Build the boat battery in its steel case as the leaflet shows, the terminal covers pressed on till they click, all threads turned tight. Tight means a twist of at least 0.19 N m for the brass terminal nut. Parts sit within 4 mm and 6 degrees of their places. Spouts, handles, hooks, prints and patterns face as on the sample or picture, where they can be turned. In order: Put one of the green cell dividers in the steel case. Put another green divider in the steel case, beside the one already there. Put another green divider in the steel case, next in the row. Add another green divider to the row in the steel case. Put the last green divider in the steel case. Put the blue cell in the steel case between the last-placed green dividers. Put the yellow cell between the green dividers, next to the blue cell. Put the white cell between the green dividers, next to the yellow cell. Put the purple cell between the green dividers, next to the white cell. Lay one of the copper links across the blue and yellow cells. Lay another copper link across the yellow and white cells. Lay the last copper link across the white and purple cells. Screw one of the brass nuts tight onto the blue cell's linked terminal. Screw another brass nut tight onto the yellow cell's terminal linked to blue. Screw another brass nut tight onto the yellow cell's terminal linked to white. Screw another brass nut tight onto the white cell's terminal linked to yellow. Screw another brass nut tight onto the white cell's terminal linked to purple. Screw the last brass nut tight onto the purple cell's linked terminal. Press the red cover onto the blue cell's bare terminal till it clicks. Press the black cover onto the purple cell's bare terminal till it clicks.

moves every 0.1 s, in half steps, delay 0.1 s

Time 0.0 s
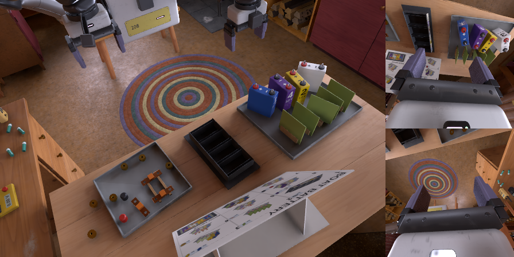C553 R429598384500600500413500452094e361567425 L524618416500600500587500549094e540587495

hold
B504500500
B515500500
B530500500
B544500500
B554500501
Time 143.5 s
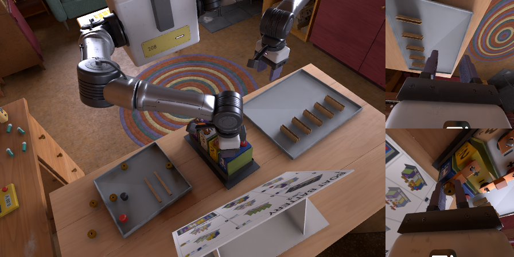C553 R507667352500600500507500600022e428606368 L546652418500600500443500582047e589604487

R500502500500612500500e505482507
R500502500500614500500
R500502500500614500500
R500502500500614498500
R500502500500612498500e509478509
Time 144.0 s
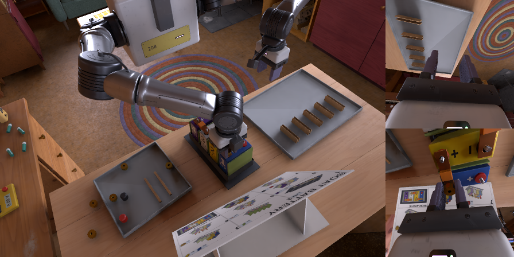C553 R507667352500600500590500544022e430601370 L546652418500600500443500583047e589603487

R500502500500610500500
R500502500500596500500
R500502500500576500500
R500502500500544500500
hold
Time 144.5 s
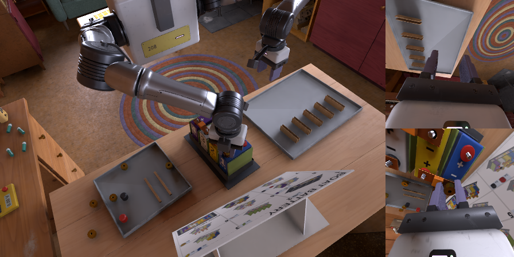C553 R507667352500600500593500462022e432596372 L546652418500600500443500583047e589604487

hold
hold
R500502500500498500510
R500502500500498500508
hold
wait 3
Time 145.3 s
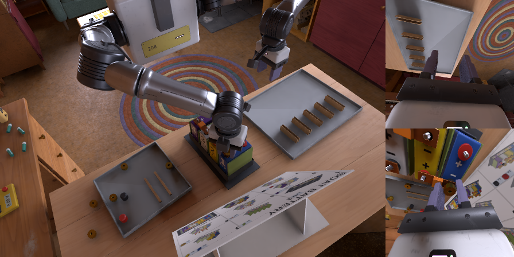C553 R507668352500600500591500459030e432596373 L546652418500600500443500583047e589604487

R502498500500484500500
R500498500500456500500
R500500500500428500500
R500500500500404500500
R500500500500392500500
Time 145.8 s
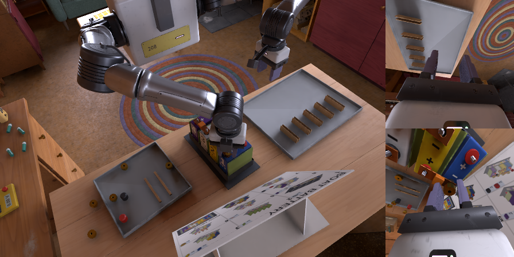C553 R507667352500600500599500488030e431598372 L546652418500600500443500583047e589604487

R500500500500388500500
R500500500500386500500e495512495
R500500500500386500500
R500500500500388500500
R500500500500388500500
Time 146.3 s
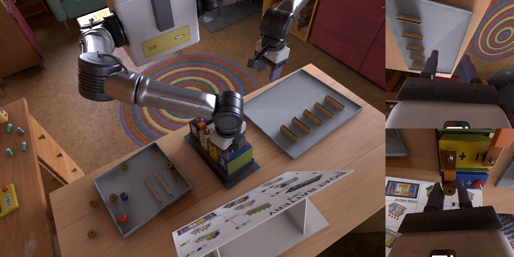C553 R507667352500600500553500585030e429604369 L546652418500600500443500583047e589604487

R500500500500386500500
R500500500500386500500
R500500500500388500500
R500502500500388500500e496510497
R500500500500388500500
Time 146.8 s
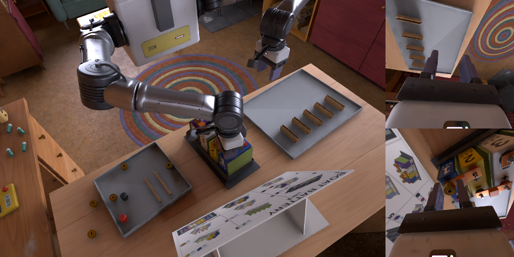C553 R507667352500600500453500588030e428608368 L546652418500600500443500583047e589604487

R500500500500386500500
R500500500500388500500
R500500500500388500500
R500500500500386500500
R500500500500386500500e500508498
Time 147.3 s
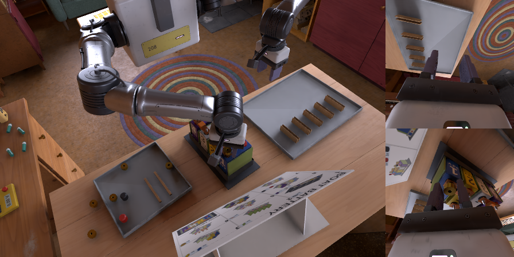C553 R507667352500600500401500514030e427611367 L546652418500600500443500583047e589604487

R500500500500388500500
R500500500500388500500
R500502500500396500500
R500500500500412500500
R500500500500440500500
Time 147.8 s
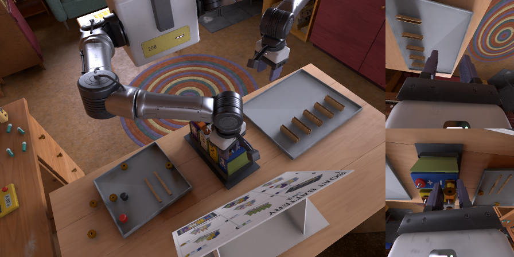C553 R507667352500600500437500423030e427614366 L546652418500600500443500583047e589604487

R500500500500472500500
hold
hold
R500500500500502500470
hold
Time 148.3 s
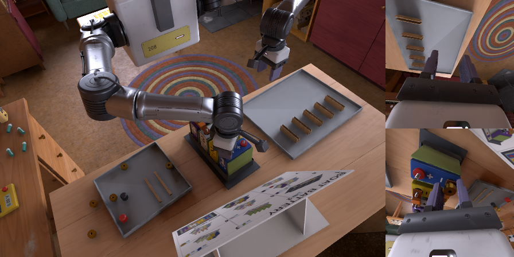C553 R507667352500600500460500408030e427615366 L546652418500600500443500583047e589604487

hold
hold
hold
hold
hold
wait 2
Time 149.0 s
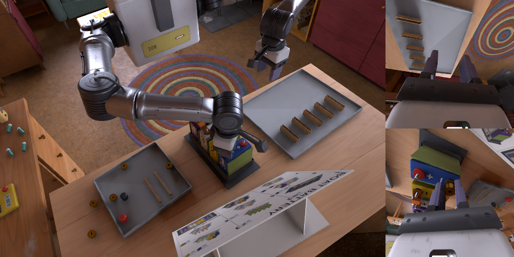C553 R507667352500600500459500409022e427615366 L546652418500600500443500583047e589604487

hold
R500500500500504500500
R500500500500534500500e500488502
R500500500500566500500
R500500500500592500500
R500500500500606500500
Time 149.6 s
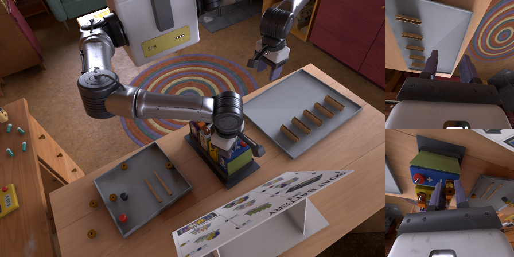C553 R507667352500600500438500421022e427613366 L546652418500600500443500583047e589604487

R500500500500612500500
R500500500500612500500
R500500500500612500500e501482504
R500500500500614500500
R500500500500614500500
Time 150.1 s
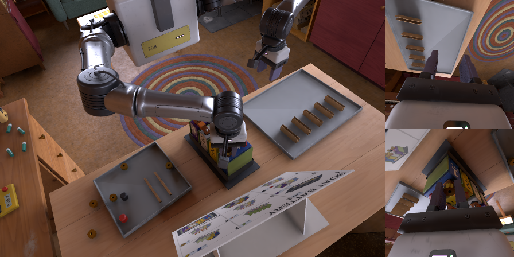C553 R507668352500600500401500511022e427611367 L546652418500600500443500583047e589604487

R500500500500612500500
R500500500500612500500
R500500500502614500500
R500500500502614500500e505484505
R500500500500612500500
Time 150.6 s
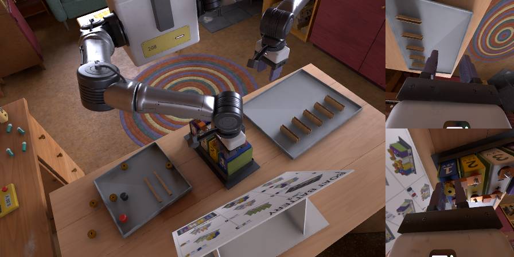C553 R507668352500600500460500592022e428608368 L546652418500600500443500583047e589604487

R500500500500612500500
R500500500500614500500
R500500500500614500500
R500500500500612500500e507478509
R500500500500612500500
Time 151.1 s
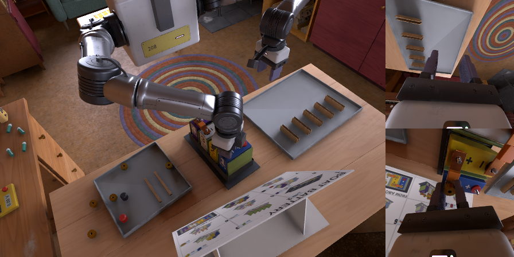C553 R507668352500600500559500581022e429604369 L546652418500600500443500583047e589604487

R500500500500614500500
R500500500500614500500
R500500500500612500500
R500500500500612500500
R500500500500610500500e510478512
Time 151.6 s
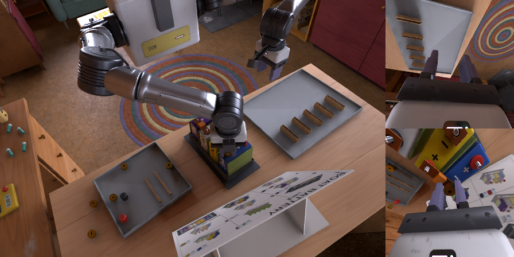C553 R507668352500600500599500489022e431599371 L546652418500600500443500582047e589604487

R500500500500602498500
R500500500500586500500e502496502
R500500500500552500500
R502500498
hold
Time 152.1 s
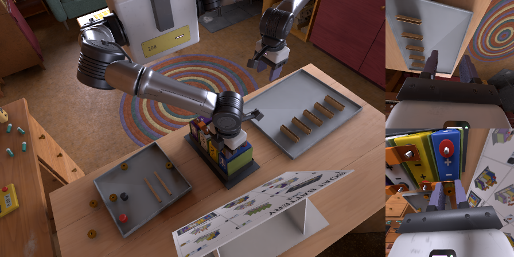C553 R506668352500600500563500422023e432596373 L546652418500600500444500583047e589604487

hold
R502500498500502500510
hold
hold
hold
hold
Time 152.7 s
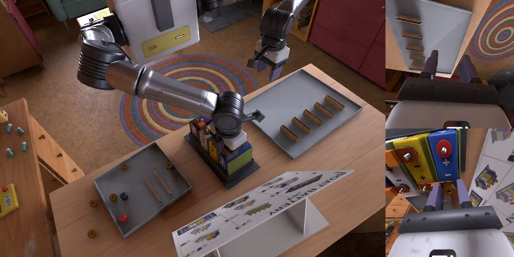C553 R507668352500600500561500421033e432596373 L546652418500600500443500582047e589604487

hold
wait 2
R492480501500496500500
R477460503500490500500
R451464503500476500500
R422486504500462500500
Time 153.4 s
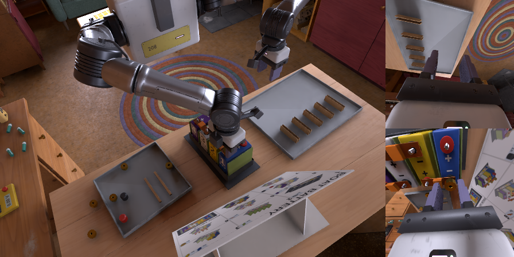C553 R504662352500600500565500424033e426592372 L546652418500600500443500582047e589604487

R404508507500452500500
R398522509500448500500
R396532508500448500500
R396536508500450500500
R398538509500450500500
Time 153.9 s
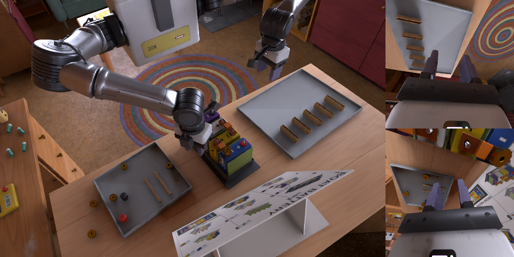C553 R480666354500600500590500456033e405591368 L546652418500600500443500583047e589604487

R398538509502448502500e396540492
R398538509502448502500e395548496
R398540509500450500500e392554504
R398538509500450500500e395556512
R398538509500450502500
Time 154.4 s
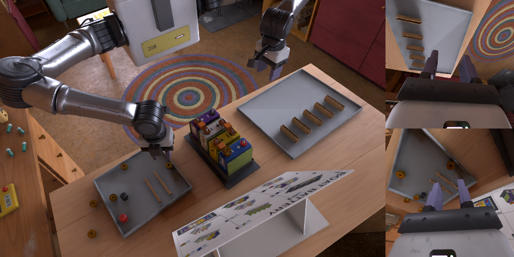C553 R453676357500600500600500502033e377601367 L546652418500600500443500583047e589603487

R398536509500448500500e398550531
R400538507500448500500e399554537
R406538508500454500500
R418536508500460500500
R439532505500470502500e446538532
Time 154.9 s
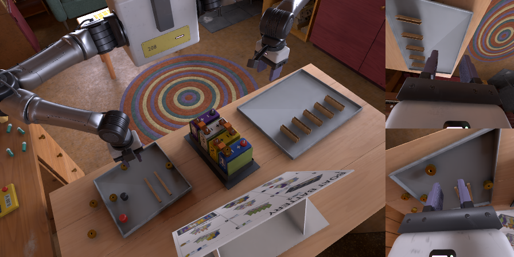C553 R424687359501600500587500550033e346617378 L546652418500600500443500582047e589604487

R461526502500480502500
R484514502500490500500
R496504499
hold
hold
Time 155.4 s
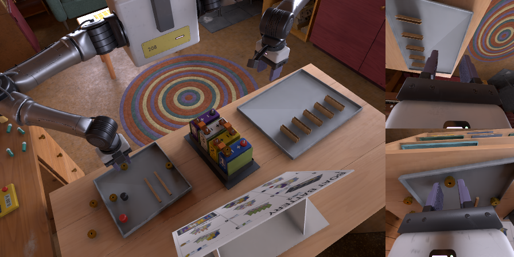C553 R416691360500600500579500561033e341621381 L546652418500600500443500582047e589604487

R500514500
R500528500
R500532500
R502524500
R500512500
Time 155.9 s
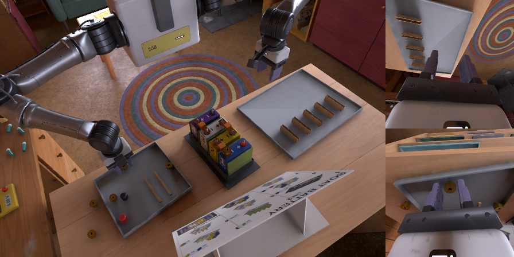C553 R416697360500600500579500561033e342622380 L546652418500600500443500583047e589604487

R500504500
hold
hold
R500498500500500500467
hold
hold
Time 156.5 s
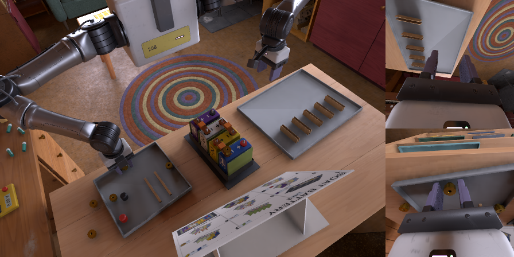C553 R416698360500600500579500561033e343623380 L546652418500600500443500583047e589604487

hold
hold
hold
R500496500
R502474500500498500500
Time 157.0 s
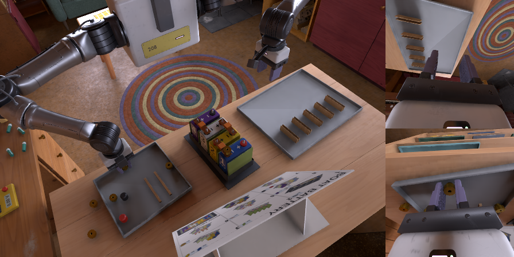C553 R416698360500600500579500561023e343623380 L546652418500600500443500583047e589604487

R506448499500492500500
R520440499500474500500
R536446502500452500500
R550460504500436500500
R558472503500426500500e551472469
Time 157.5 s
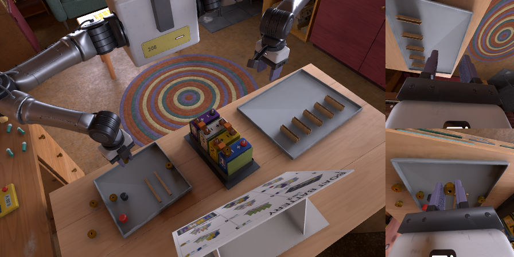C553 R422685360500600500561500579023e344619379 L546652418500600500443500582047e589604487

R560478503500422500500
R561478501500422500500
R558480503500422500500
R558480503500422500500
R558480503500422500500e558482479
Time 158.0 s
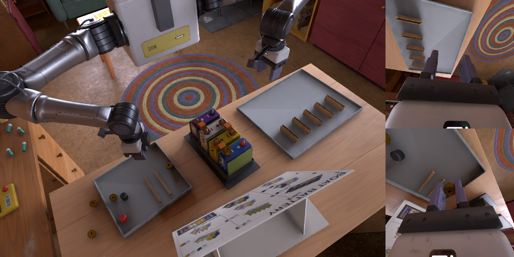C553 R438679361500600500494500600023e358614372 L546652418500600500443500583047e589604487

R558478503500422500500e558482481
R560478503500422500500e555484482
R560480503500422498500e557488484
R558480503500420498500e557492486
R559478501500420500500e554490488
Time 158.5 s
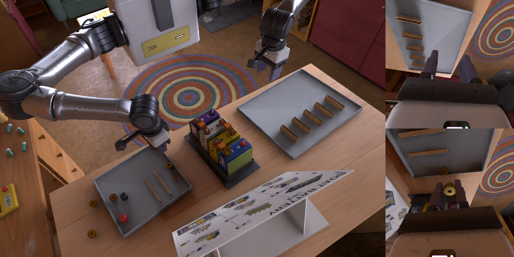C553 R454673361500600500429500570023e373609367 L546652418500600500443500583047e589603487

R558478503500422500500e556490490
R560478503500422500500
R558480503500422500500
R558480503498422500500
R558480503498422500500
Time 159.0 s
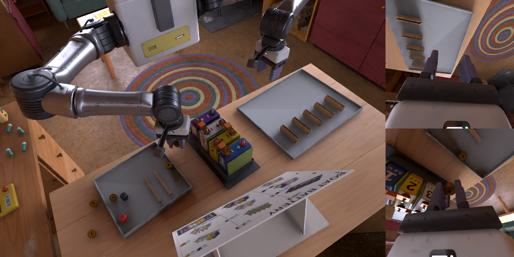C553 R470668362500600500400500505023e388608364 L546652418500600500443500583047e589604487

R560478503500420498500e557494499
R559480501500420500500e557494501
R559478501500422500500e554494502
R558482503500422500500
R558486503500422500500
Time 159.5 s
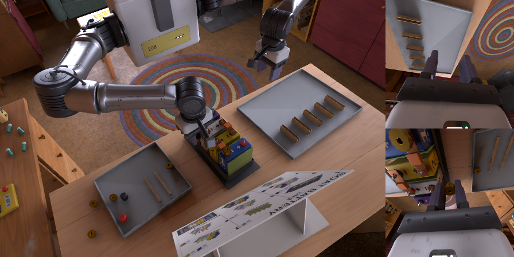C553 R486662362500600500423500437023e403607363 L546652418500600500443500583047e589604487

R554494502500426500500
R550502504500434498500
R538508502498450498500
R524512500498466500500
R512506500500482500500
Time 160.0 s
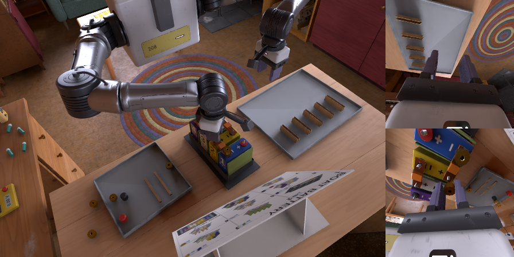C553 R498662363500600500470500405023e416610364 L546652418500600500443500583047e589604487

R504502501
hold
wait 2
R500508500
R500518498
R500522500
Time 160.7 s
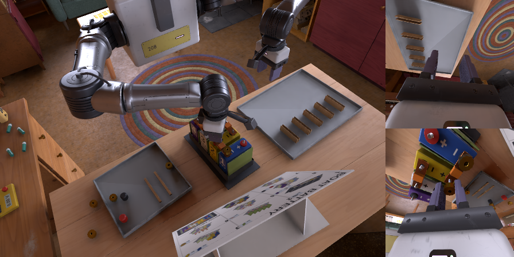C553 R499664363500600500475500403023e418612364 L546652418500600500443500583047e589604487

R500518500500504500500
R500510500500528500500e504498501
R500504498500558500500e502488502
R500504498500586500500
R500504500500604500500
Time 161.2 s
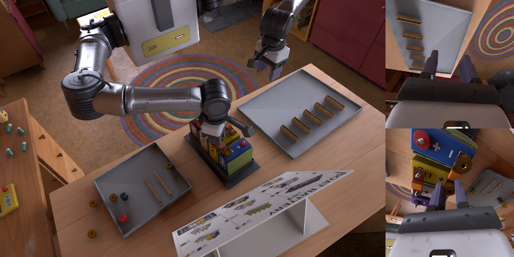C553 R499667363500600500455500411022e418611364 L546652418500600500443500583047e589604487

R500504500500614500500
R498504500500614500500
R498504500500614500500e501482504
R498504500500614500500
R498504500500614500500
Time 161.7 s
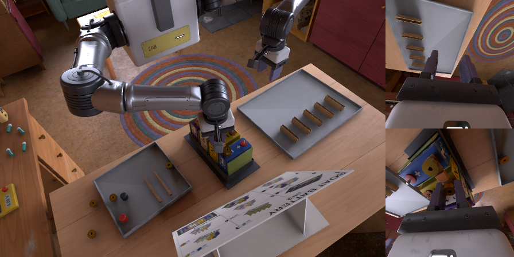C553 R499667363500600500401500490022e418608365 L546652418500600500443500582047e589604487

R498504500502616500500
R498504500502616500500
R498504500500614500500e505482505
R498504500500614500500
R500504502500614500500
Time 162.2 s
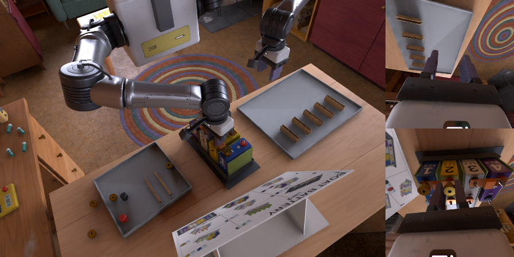C553 R499667363500600500441500581022e419604366 L546652418500600500443500582047e589604487

R500504502500614500500
R500504502500614500500e509480507
R500504502502614500500
R500504502502614500500
R500504502500614500500e510474512
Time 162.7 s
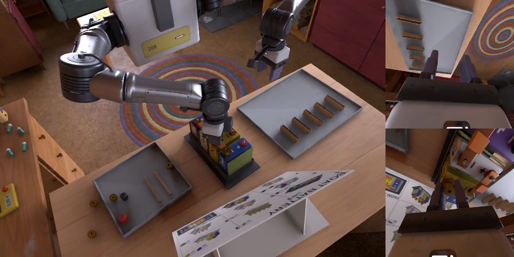C553 R499667363500600500541500591022e420599368 L546652418500600500444500583047e589604487

R500504502500614500500
R500504502502614500500
R500504502502610500500
R502504500502596500500
R502504500500576500500
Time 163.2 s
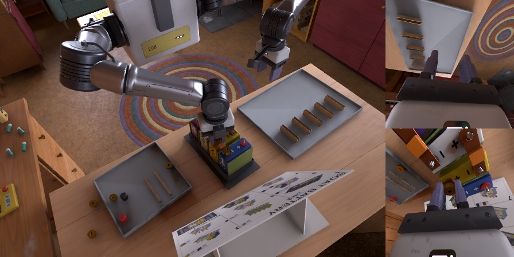C553 R499667363500600500599500511022e422593371 L546652418500600500443500583047e589604487

R500504500500544500500
R500504500500516500500
hold
hold
R500504500500500500510
R500504500500500500508
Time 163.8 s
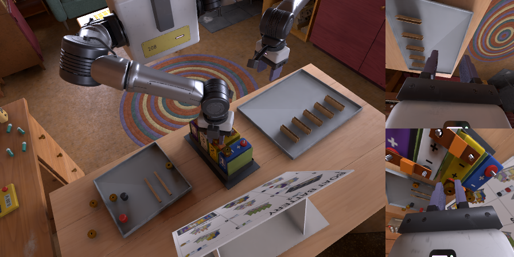C553 R499667363500600500597500475022e423591372 L546652418500600500443500583047e589604487

hold
hold
R500498500500494500500
R500498500500470500500
R500500500500442500500
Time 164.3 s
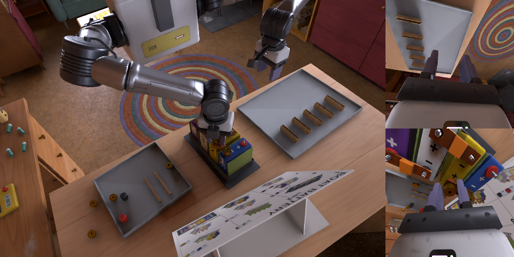C553 R499667363500600500597500476030e424592372 L546652418500600500443500583047e589604487

R500500500500414500500e493514493
R500500500500396500500
R500500500500388500500
R500500498500388500500
R500500500500388500500
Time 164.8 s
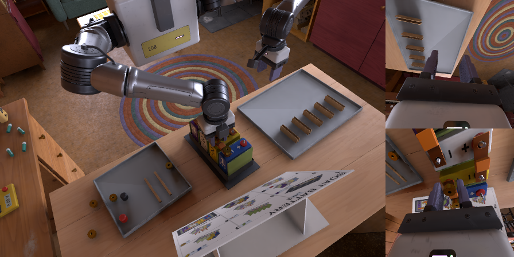C553 R499667363500600500585500553030e422596369 L546652418500600500443500583047e589604487

R500500500500386500500e493516493
R500500500500386500500
R500500500500388500500
R500500500500388500500
R500500500500386500500
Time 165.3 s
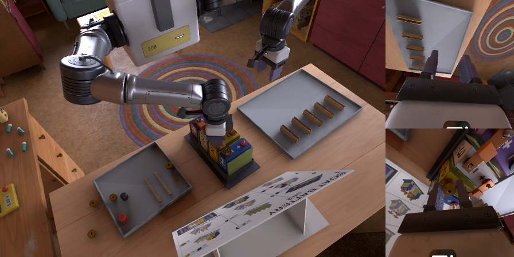C553 R499667363500600500497500600030e420602367 L546652418500600500443500583047e589604487

R500500500500388500500e499514496
R500502500500388500500
R500500500500386500500
R500500500500386500500
R500500500500388500500e498510498
